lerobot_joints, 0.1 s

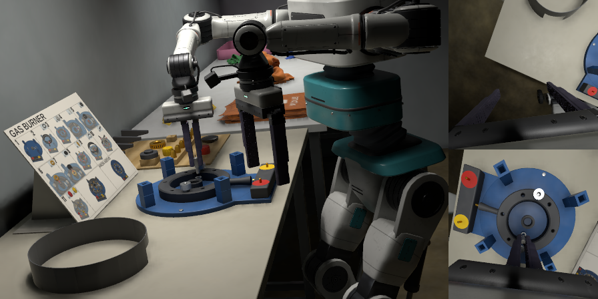R joints 96 23 -104 92 -85 78 -3, 472 -80 76, 0 0 -100, 94 -34 0, 10. L joints 113 69 -107 96 -81 94 -151, 449 410 177, 0 0 -100, 5 -100 0, 128. Torso joints 345. Base. Camera 867 1586 587, -26 -92 -28, -94 31 -14
{"right_j1.pos": 96.0, "right_j2.pos": 23.2, "right_j3.pos": -104.2, "right_j4.pos": 92.0, "right_j5.pos": -84.7, "right_j6.pos": 77.9, "right_j7.pos": -2.8, "right_grip.pos": 8, "left_j1.pos": 112.8, "left_j2.pos": 68.9, "left_j3.pos": -106.9, "left_j4.pos": 95.8, "left_j5.pos": -81.4, "left_j6.pos": 93.6, "left_j7.pos": -151.0, "left_grip.pos": 100, "t1.pos": 344.8, "forward.pos": 0.0, "left.pos": 0.0, "turn_left.pos": 0.0}

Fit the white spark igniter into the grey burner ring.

{"right_j1.pos": 94.8, "right_j2.pos": 23.0, "right_j3.pos": -104.8, "right_j4.pos": 91.7, "right_j5.pos": -85.8, "right_j6.pos": 76.7, "right_j7.pos": -2.7, "right_grip.pos": 0, "left_j1.pos": 112.8, "left_j2.pos": 69.0, "left_j3.pos": -106.9, "left_j4.pos": 95.9, "left_j5.pos": -81.4, "left_j6.pos": 93.6, "left_j7.pos": -151.0, "left_grip.pos": 100, "t1.pos": 344.8, "forward.pos": 0.0, "left.pos": -0.1, "turn_left.pos": 0.0}
